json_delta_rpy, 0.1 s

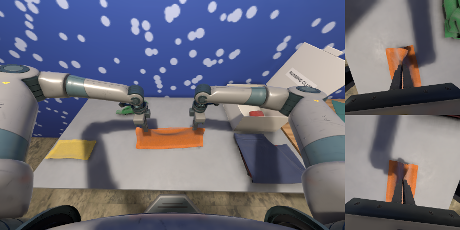R 537 -132 112, 0 0 -100, -100 0 0, 5. L 526 160 112, 0 0 -100, 100 0 0, 5. Base. Head 0 49. Camera 135 0 691, 66 0 -75, 0 -100 0

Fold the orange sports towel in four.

{"right": {"position": {"x": 5.1, "y": -0.2, "z": 7.0}, "grip": 0.00}, "left": {"position": {"x": 6.3, "y": 0.3, "z": 7.1}, "grip": 0.00}}
